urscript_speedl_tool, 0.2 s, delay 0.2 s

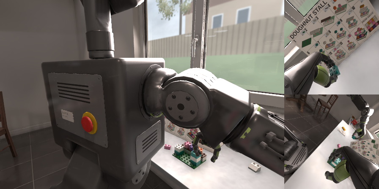R 233 365 500, 0 100 -1, -68 0 73, 40, tips 15 19 124, 24 74 125, 6 74 125, -10 40 66, -22 39 59. L 86 365 897, -1 100 0, -86 -1 -50, 26, tips 15 -25 124, 24 -65 126, 7 -66 125, -10 -43 56, -22 -42 51. Base. Camera 1234, -1 22 97, 100 3 0

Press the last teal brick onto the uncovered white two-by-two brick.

speedl(in_tool([0.000, 0.000, 0.000, 0.00, 0.00, 0.00]), a=5) # right
rq_move(148) # right
set_thumb([0.000, 0.000, 0.000]) # right
set_index([0.000, 0.000, 0.000]) # right
set_middle([0.000, 0.000, 0.000]) # right
set_ring([0.000, 0.000, 0.000]) # right
set_little([0.000, 0.000, 0.000]) # right
speedl(in_tool([0.125, 0.003, -0.014, 0.02, 0.02, 0.72]), a=5) # left
rq_move(227) # left
set_thumb([0.000, 0.000, 0.000]) # left
set_index([0.000, 0.000, 0.000]) # left
set_middle([0.000, 0.000, 0.000]) # left
set_ring([0.000, 0.000, 0.000]) # left
set_little([0.000, 0.000, 0.000]) # left
set_base([0.000, 0.000, 0.00])
